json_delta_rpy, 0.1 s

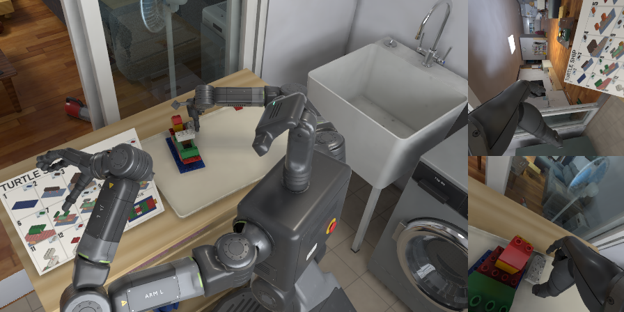R 608 -302 53, 0 0 -100, 85 -53 0, 51, tips 15 2 124, 15 91 126, 7 44 74, -10 40 66, -21 39 60. L 425 371 412, 37 69 -63, -92 36 -15, 96, tips 15 12 123, 21 -106 124, 4 -106 125, -13 -107 122, -28 -104 102. Base. Camera -268 670 1201, 40 -57 -72, -80 -60 4

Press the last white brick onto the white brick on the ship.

{"right": {"position": {"x": -0.2, "y": 0.7, "z": 0.6}}}
